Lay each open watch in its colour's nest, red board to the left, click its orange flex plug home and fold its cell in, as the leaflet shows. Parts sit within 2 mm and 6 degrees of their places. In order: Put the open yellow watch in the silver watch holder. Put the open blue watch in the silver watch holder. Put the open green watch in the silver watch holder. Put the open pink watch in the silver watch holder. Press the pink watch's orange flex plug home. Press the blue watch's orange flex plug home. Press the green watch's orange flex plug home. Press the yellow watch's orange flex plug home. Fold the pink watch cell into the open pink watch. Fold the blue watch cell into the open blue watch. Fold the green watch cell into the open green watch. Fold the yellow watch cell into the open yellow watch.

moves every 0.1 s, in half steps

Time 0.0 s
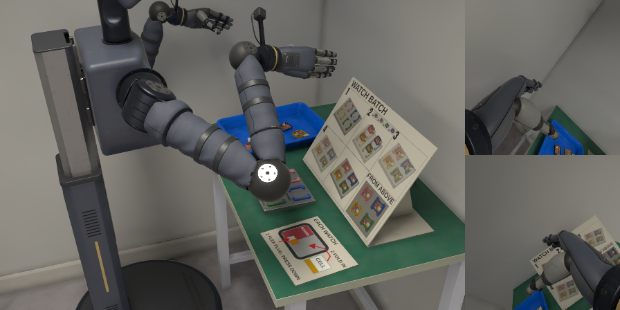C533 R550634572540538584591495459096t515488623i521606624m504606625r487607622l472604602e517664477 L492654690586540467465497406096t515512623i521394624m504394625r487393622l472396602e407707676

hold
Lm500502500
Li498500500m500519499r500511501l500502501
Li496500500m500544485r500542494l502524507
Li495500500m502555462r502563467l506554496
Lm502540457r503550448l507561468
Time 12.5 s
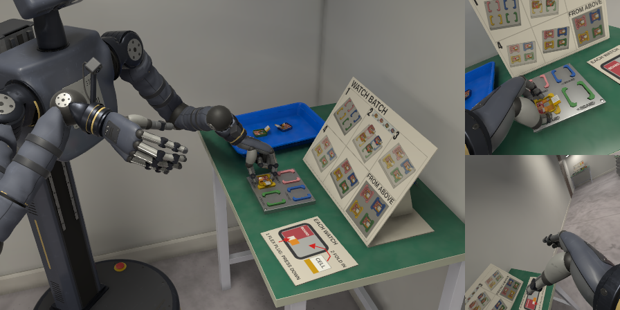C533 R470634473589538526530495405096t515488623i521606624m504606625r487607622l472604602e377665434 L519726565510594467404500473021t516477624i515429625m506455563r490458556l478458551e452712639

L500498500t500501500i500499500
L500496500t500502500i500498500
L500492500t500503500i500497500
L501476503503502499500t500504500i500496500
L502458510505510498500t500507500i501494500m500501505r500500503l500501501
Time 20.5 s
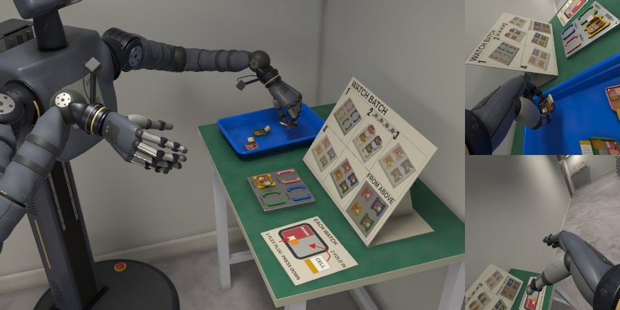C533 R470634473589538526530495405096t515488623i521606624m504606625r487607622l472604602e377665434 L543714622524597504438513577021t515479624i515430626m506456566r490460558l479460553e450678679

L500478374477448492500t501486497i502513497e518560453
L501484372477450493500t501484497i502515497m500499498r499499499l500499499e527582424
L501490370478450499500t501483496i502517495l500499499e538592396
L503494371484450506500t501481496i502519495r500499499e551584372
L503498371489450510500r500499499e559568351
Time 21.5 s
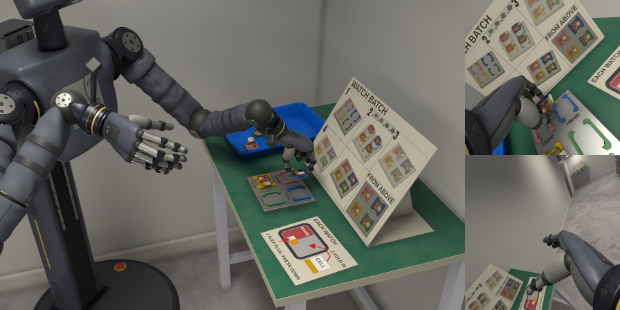C533 R470634473589538526530495405096t515488623i521606624m504606625r487607622l472604602e378664434 L544715553503600503401503487021t516479624i515430625m506455563r490457556l478459551e473704610

L500546443502462510500
L499542478503480504500
L500526500499492502500
Lt500487497i501513497
Lt500491498i501508498
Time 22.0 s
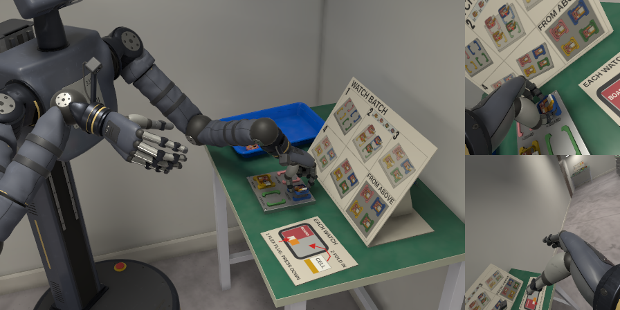C533 R470634473589538526530495405096t515488623i521606624m504606625r487607622l472604602e377664434 L544722548499600503404500473021t515479624i514430625m506455563r490457556l478459551e472703598

hold
hold
Lr500500501
hold
L500500500
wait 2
L500504500
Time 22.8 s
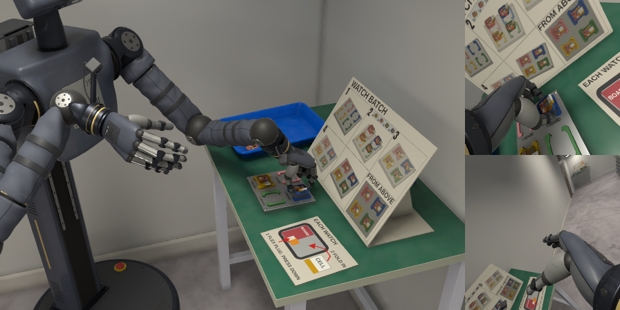C533 R470634473589538526530495405096t515488623i521606624m504606625r487607622l472604602e377665434 L544722548499600503404500473022t515479624i515430625m506455563r490457557l478459551e472703598

L497508501
L497508501
L498508504
L499506506
L498502510
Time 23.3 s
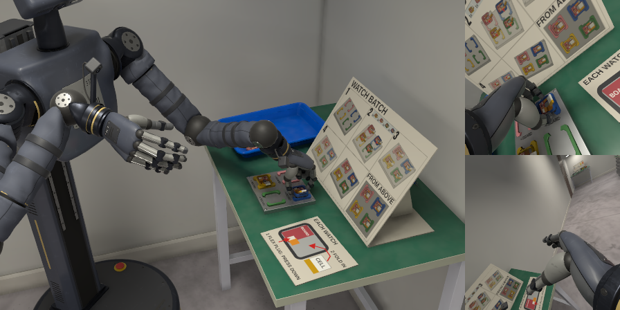C533 R470634473589538526530495405096t515488623i521606624m504606625r487607622l472604602e377665434 L543725549499600503404500473022t515479624i515430625m506455563r490457557l478459551e471704599

L498500510
L497502507504500500500
L499502502512500503500
L501504498517500506500
L502506496520500505500
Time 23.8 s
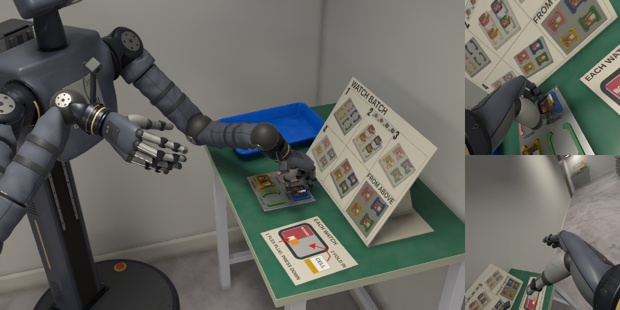C533 R470634473589538526530495405096t515488623i521606624m504606625r487607622l472604602e377664434 L543725550497599511404500473022t516479624i515430625m506455563r490457557l478459551e472702598

L502506496522500506500
L502504496516500503500
L502504496510500502500
hold
L500502500502500501500t500489498i501511498
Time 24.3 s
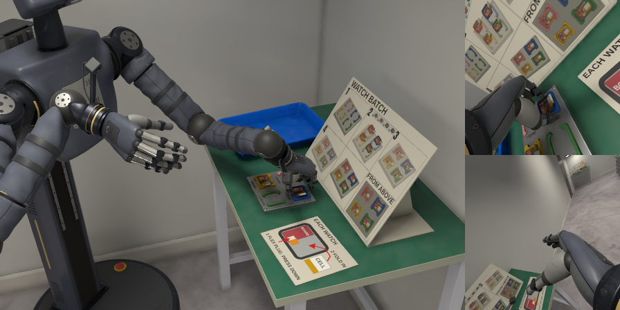C533 R470634473589538526530495405096t515488623i521606624m504606625r487607622l472604602e377664434 L543726549494597523404500473022t515479624i515430625m506455563r490457557l478459551e474699594

Lt500491499i501509499
hold
Lt500493499i501507499
Lt500497499i500502499
L500500500t500501500i500499500
L500498500t500502500i500498500
L499492502t500503500i500497500
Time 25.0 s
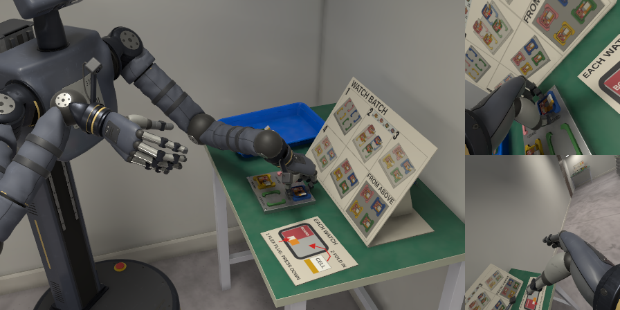C533 R470634473589538526530495405096t515488623i521606624m504606625r487607622l472604602e377665434 L543726549494597523404500473025t515481624i515428626m506455563r490457557l478459551e474699593

L497472505497506501500t500504500i500496500
L495454515496516500500t500505500i500493500m500501505r500500503l500500503
L487448547486532498500m500500506r500501504l500501503e500516580
L477452582475548497500m500500506l501502506
L469462609468556492500m500500506r500503504
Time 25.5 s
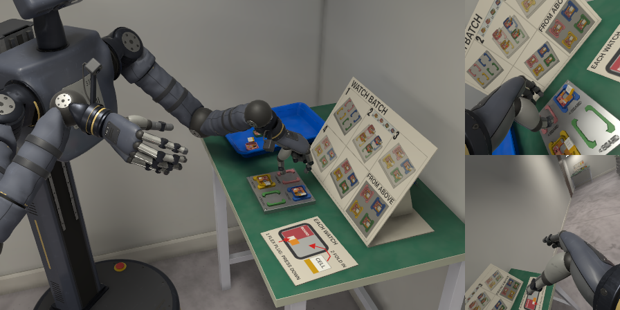C533 R470634473589538527530495405096t515488623i521606624m504606625r487607622l472604602e377664434 L540714561501599511400500501033t515486624i515420626m506456570r490458561l479460556e474703610

L462474623467558486500m500501505r500502504l500500503
L459484629473556483500l500500502
L459488629477554483500r500500502l500500502
L460492627485552484500r500500502
L461494625495550487500e405454628
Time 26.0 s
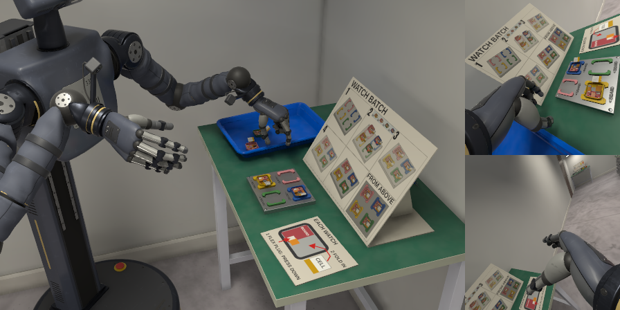C533 R470634473589538527531495405096t515488623i521606624m504606625r487607622l472604602e377664434 L530711595514598487415519548033t515486624i515420626m506457574r490460565l479461559e450703657

L464498623506548492500e423448598
L467502622515548496500e439446578
L467506622524552500500e458446560
L465512621530554503500
L468520611527556504500
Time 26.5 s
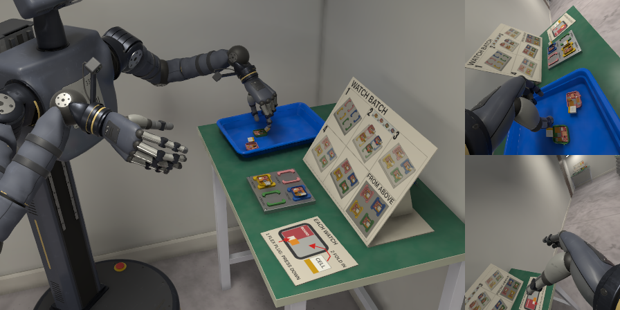C533 R470634473589538527530495405096t515488623i521606624m504606625r487607622l472604602e377664434 L521712625513599497444510582033t515486624i515420626m506457574r490460566l479461559e434689677

L473530595522554506500
L484536563514542504500
L492538532506526501500
L495528511
L498512504501502503500
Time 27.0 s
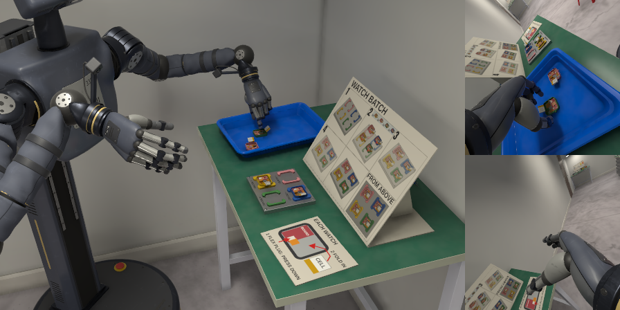C533 R470634473589538526530495405096t515488623i521606624m504606625r487607622l472604602e377664434 L517720640512599503473501596033t515486624i515420626m506457574r490460566l479461559e433686680

hold
L500500500
hold
hold
L506516496
L513532491
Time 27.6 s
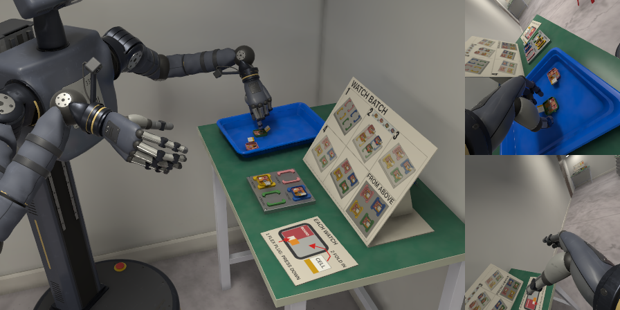C533 R470634473589538526530495405096t515488623i521606624m504606625r487607622l472604602e377664434 L517720640512599503473500596033t515486624i515420626m506457574r490460566l479461559e433686680

L514534493
L509530495
L504524497501498498500
L498516499
hold
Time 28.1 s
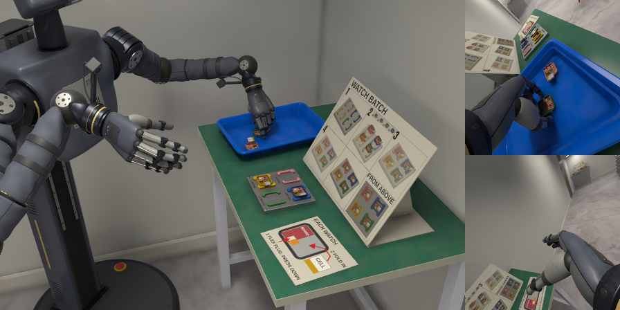C533 R470634473589538526530495405096t515488623i521606624m504606625r487607622l472604602e377664434 L519729638512599504472500596033t515486624i515420626m506457574r490460566l479461559e434688678

hold
Li501500500
hold
Lt500496500i501505500
Lt500495500
Lt500495500
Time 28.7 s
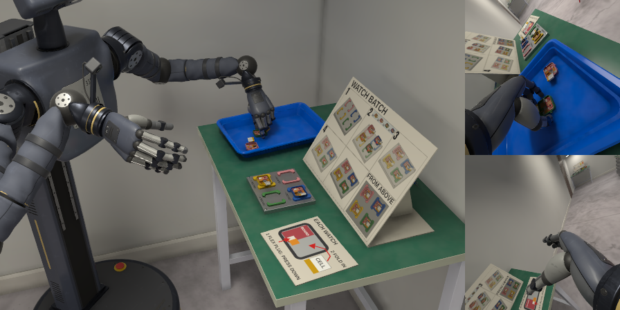C533 R470634473589538526530495405096t515488623i521606624m504606625r487607622l472604602e377664434 L519729638512599503472500596029t515484624i515422626m506457574r490460566l479461559e434688678

Lt500496500i500505500
Lt500496500i500505500
Lt500496500i500506500
Lt500496500i500506500
Lt500496500i500506500
Lt500498499i501505499
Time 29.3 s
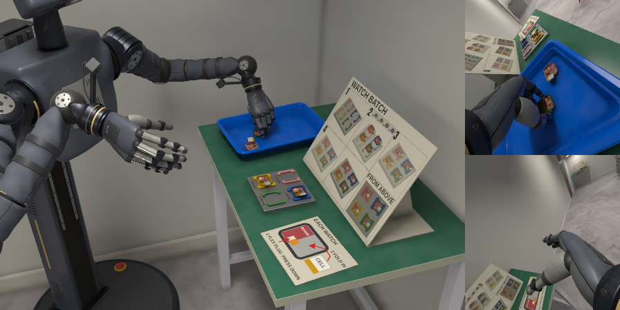C533 R470634473589538526530495405096t515488623i521606624m504606625r487607622l472604602e377664434 L519728638512599503472500596022t515478624i514426626m506457574r490460566l479461559e434688678

Lt501492498i502511497m500500498r500499498l500500499
Lt501485497i503517496m500500497r500500497l501500497
Lt501483496i502517496m500500497
L500500500t501483496m500500497r500500497l501500497
L500480500500504500500t501483496m500500497r500500497
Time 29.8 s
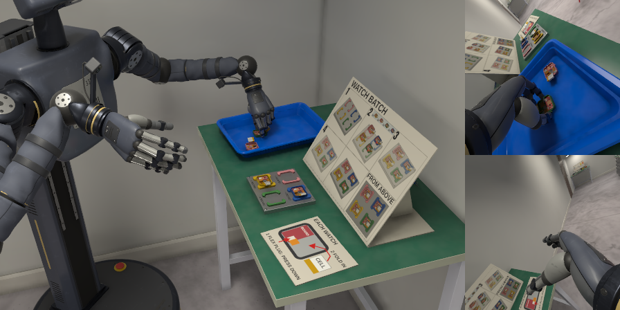C533 R470634473589538526530495405096t515488623i521606624m504606625r487607622l472604602e377664434 L519729638512599504472500596020t515477624i515429625m507457570r491460562l479460556e434688678

L501458494500510500500m500500497r500500497l500500498
L502440468498526499500i502517496m500500497r500500497l500500498
L503436437497542496500t501489498i502512498m500500497l500500498
L504446411500550491500t501493499i501507499m500500497r499499498l500499498
L506464394501552487500t501492499i501508499l500499498
